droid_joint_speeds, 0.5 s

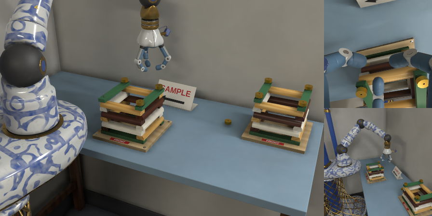R joints -36 42 -55 99 39 61 89, 529 -26 974, -1 0 -100, -54 -84 0, 37, tips 0 -26 132, 23 13 132, -23 14 132. Torso joints 563. Base. Camera -430 -826 1463, 70 55 -46, 61 -79 0

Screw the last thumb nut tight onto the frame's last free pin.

[0.68, 0.32, 0.54, -0.85, -0.24, 0.18, -1.53, 0.74, 0.000, 0.000, 0.000, 0.000, 0.000, 0.000, 0.000, 0.000, 0.000, 0.000, 0.000, 0.000, 0.000]
